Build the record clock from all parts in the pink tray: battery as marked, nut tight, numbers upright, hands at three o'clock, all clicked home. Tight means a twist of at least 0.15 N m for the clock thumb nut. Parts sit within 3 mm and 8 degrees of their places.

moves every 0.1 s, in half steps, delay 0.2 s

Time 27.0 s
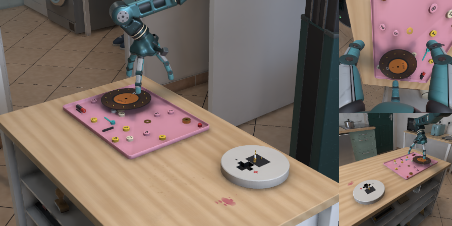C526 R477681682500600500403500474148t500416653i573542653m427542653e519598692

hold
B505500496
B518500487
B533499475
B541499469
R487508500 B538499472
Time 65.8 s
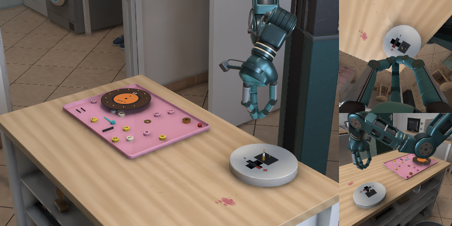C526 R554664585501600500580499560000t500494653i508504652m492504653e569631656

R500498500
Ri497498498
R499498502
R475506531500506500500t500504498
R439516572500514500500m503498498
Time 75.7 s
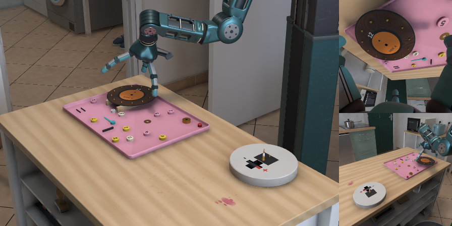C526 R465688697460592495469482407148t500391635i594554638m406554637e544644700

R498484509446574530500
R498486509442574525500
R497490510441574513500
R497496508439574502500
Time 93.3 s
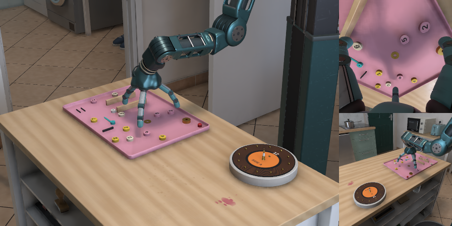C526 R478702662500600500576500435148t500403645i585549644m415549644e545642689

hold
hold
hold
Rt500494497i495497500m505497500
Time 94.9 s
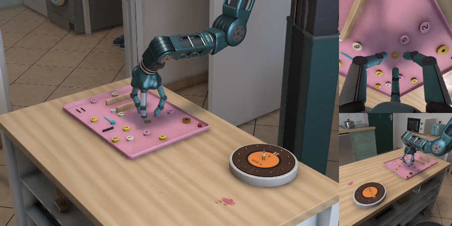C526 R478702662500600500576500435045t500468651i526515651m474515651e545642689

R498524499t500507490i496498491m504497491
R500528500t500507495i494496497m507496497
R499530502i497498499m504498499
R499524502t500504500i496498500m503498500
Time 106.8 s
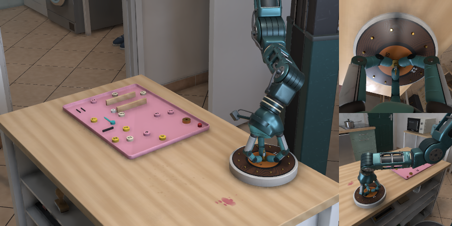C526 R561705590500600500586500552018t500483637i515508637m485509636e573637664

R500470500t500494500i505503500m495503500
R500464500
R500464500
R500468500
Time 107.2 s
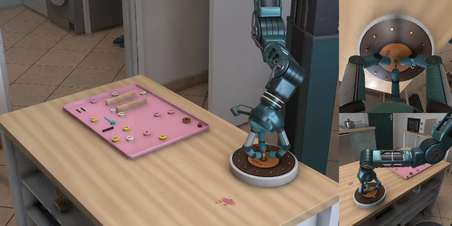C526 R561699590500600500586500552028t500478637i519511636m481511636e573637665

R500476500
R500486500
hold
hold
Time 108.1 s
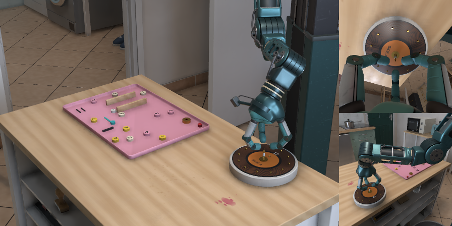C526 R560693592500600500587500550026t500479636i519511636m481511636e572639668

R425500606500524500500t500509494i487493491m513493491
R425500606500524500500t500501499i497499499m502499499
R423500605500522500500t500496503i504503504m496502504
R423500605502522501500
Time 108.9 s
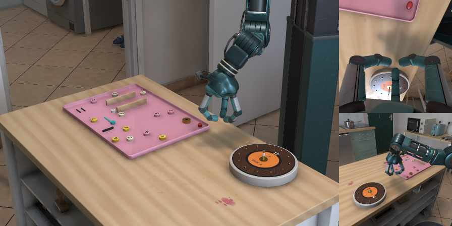C526 R533692629500600499597500524020t500481636i515509636m485509636e568648696

R424502603502524501500
R428508598502522501500
R447536573502518501500
R469560542502512501500
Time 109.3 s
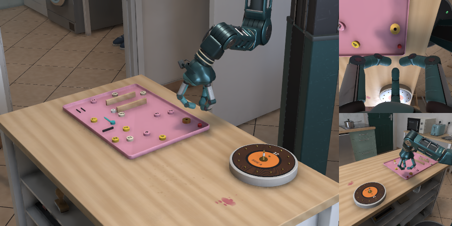C526 R516692653500600500600500505021t500481637i516509637m484509636e571649707

R488550516
hold
hold
hold
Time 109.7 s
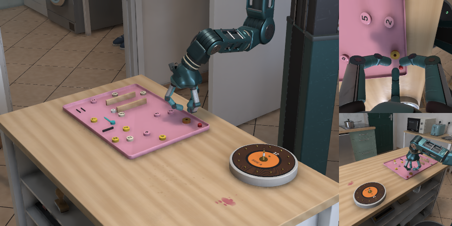C526 R510701661501600500600499498021t500481637i516509637m484509636e572649709

Rt500498502i503501502m497501502
Rt500484512i514508512m486508512
Rt500462518i535520518m465520518
Rt500449513i548528513m452528513
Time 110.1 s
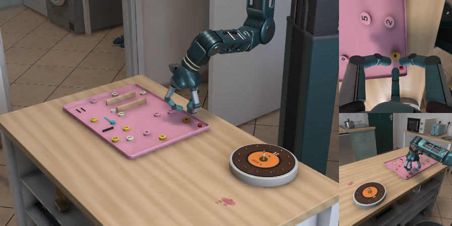C526 R510701661500600500600500498024t500479638i517510638m483510638e572649709

Rt500453503i543525503m457525503
Rt500471498
Rm490506498
Ri503502499
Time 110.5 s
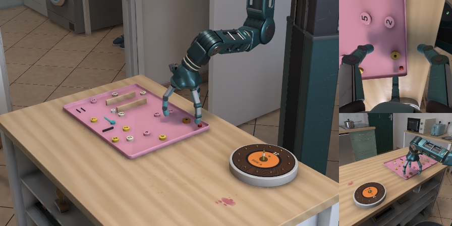C526 R510701661500600500600500498139t500423654i567539654m433539654e572649709

hold
Rt500512501i491495501m508495501
Rt500529506i475486506m523486506
Rt500543506i471483505m529483505
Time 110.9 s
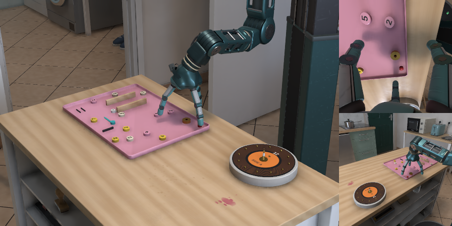C526 R510701661500600500600500498148t500416653i573542652m427542653e572649709

Rt500543501i471483502m529483502
Rt500532498i471483498m529483499
Rt500520495i473484495m527484495
Rt500511495m519489495
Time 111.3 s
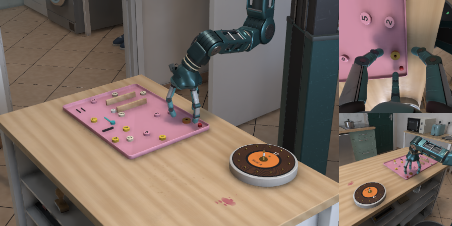C526 R510701661500600500600500498060t500469657i536521657m464521657e572649709

hold
hold
hold
R500510500
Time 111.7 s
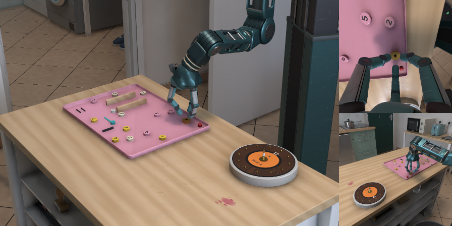C526 R510701661500600500600500498024t500480652i518510653m482510653e572649709

R499520502
R499522502
R500518500
R500514500
R498510496
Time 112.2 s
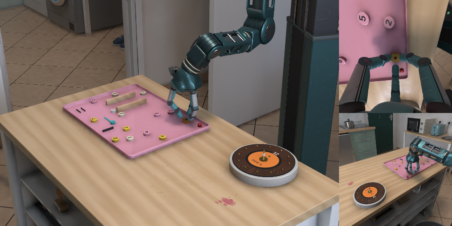C526 R510704661500600500600500499024t500480652i517510653m482510653e572649709

R489506485
R483502470
R477500461
R478500462
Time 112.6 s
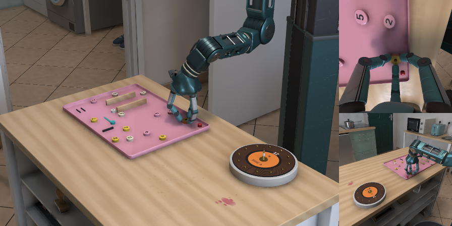C526 R508706659500600500600500498024t500480652i517510653m482510653e570649707

R486500475i499499499
R495500489
hold
Rt500501500
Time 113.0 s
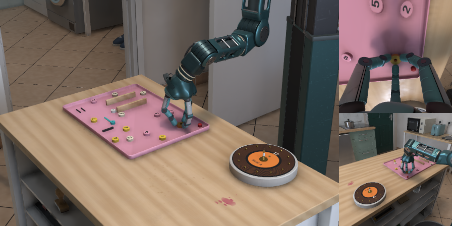C526 R505706653500600500600500498024t500480652i517510652m482510653e566648702

R500498500t500497500i503502500m498501500
R500492500t500493500i506503501m495503500
R500486500t500494500
R500480500
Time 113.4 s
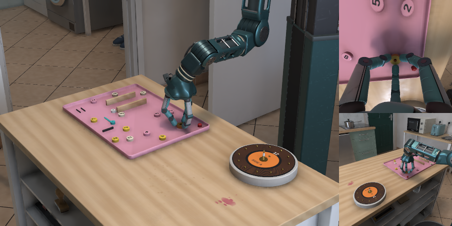C526 R505706653500600500600500498026t500478652i518510652m482511653e566648702

R500480500
R500486500
hold
hold
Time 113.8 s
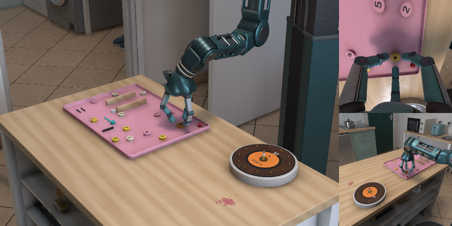C526 R505702653500600500600500498036t500474653i522513653m478513653e566648702

hold
Rt500497501i503502501m497502501
Rt500484505i515509504m485508504
Rt500464505i532519504m468519504
Rt500454500i543525499m458524500
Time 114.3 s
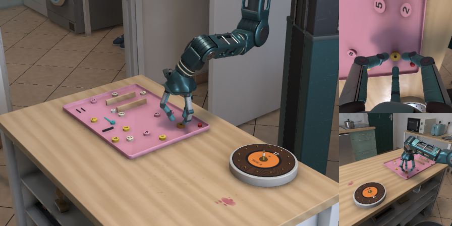C526 R505702653500600500600500498037t500473653i523513653m477513653e566648702

Rt500460495i536521496m464521496
Rt500476495i521512495
hold
hold
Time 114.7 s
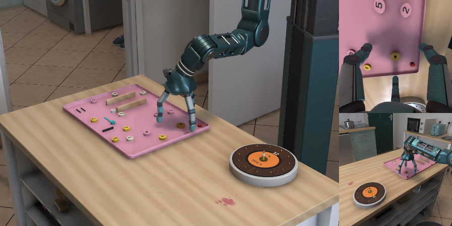C526 R505702653500600500600500498132t500426655i564537656m436537656e566648702

hold
hold
Rt500510501i492496501m507496501
Rt500525506i476486506m523487506
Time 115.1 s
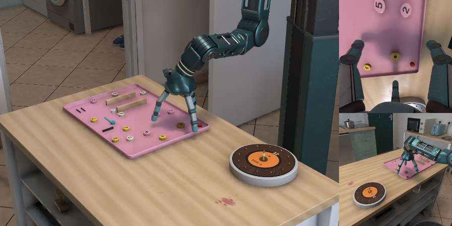C526 R505702653500600500600500498148t500415653i572542653m427542653e566648702

Rt500534506i471483505m529483505
Rt500531503i471483502m529483503
Rt500521500i478487499m522487499
Rt500514498i484491497m516491497
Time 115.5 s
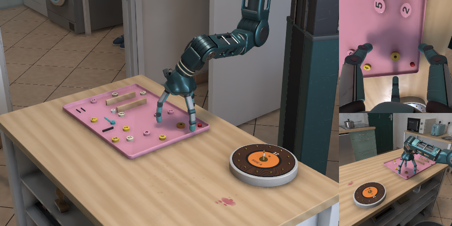C526 R505702653500600500600500498096t500444659i548528658m451528658e566648702

Rt500512495i489493495m511494495
Rt500512495i493496496m508495496
Rt500508496
Rm502499499
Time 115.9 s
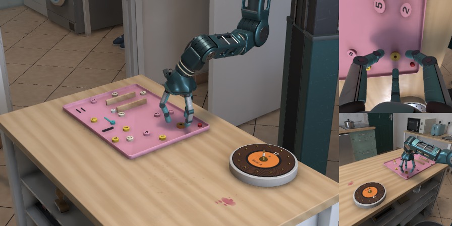C526 R505702653500600500600500498054t500463657i529517655m470517655e566648702

Rt500501499
hold
Rt500489497i510506496m490506496
R500504500t500492491i505503489m494503489
R500510500t500498487i501500485m499501485
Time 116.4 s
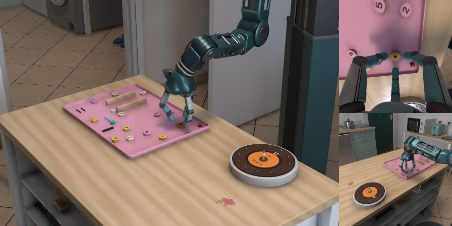C526 R505702653500600500600500498046t500469652i527516652m473516652e566648702

R500518500t500506487i495497488m505497488
R500522500t500508493i494496494m507496494
R500528500i498499498m502499498
R500530500i497498499m503498499
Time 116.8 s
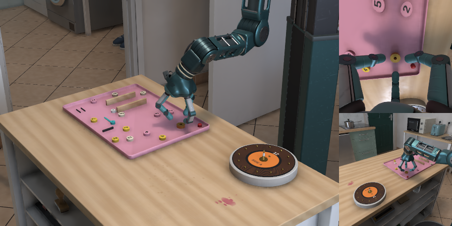C526 R505704653500600500600500499045t500469638i526515637m473515638e566648702

R499526502t500500501
R499518502t500500502i489493495m511493495
R500510500t500501500i499500500m501500500
R500508500t500502498
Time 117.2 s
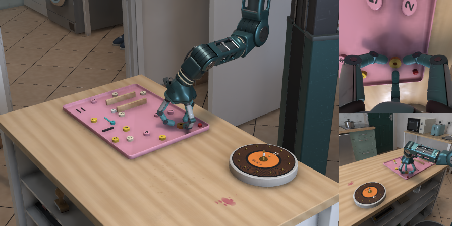C526 R505710653500600500600500499037t500472638i523513636m477513636e566648702

hold
hold
hold
Rt500505500i496498500m504498500
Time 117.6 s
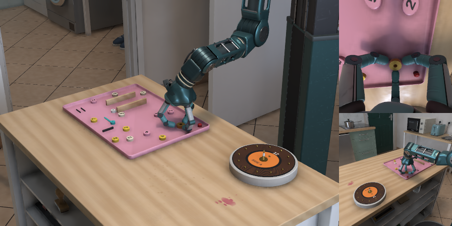C526 R505711653500600500600500499035t500474636i522513636m478513636e566648702

hold
Rm504498500
Rt500503500i496498500m504498500
Rt500503500i496498500m504498500
Rt500501500i499499500m499500500
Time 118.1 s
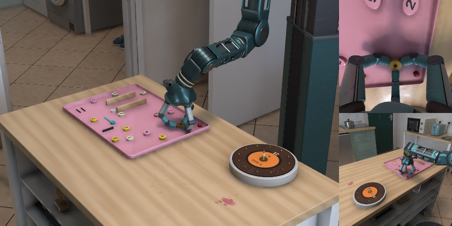C526 R505711653500600500600500498024t500480637i518510636m482510637e566648702

Rt500500499i498499498m503499498
Rt500502497i495497496m506497496
Rt500503497i494497496m507496496
Ri496498497m505497497
Rt500502499i496498498m504498498
